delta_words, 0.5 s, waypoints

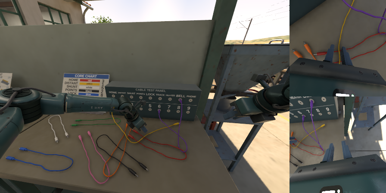R 336 240 322, -2 81 59, 100 -1 5, 26. L -6 410 435, 40 88 25, 54 0 -84, 23. Base. Camera 466, 0 43 90, 100 0 0

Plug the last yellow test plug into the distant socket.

R right 0 tipaway 0 L right 34 down 32 away 15 close 8 B500500500
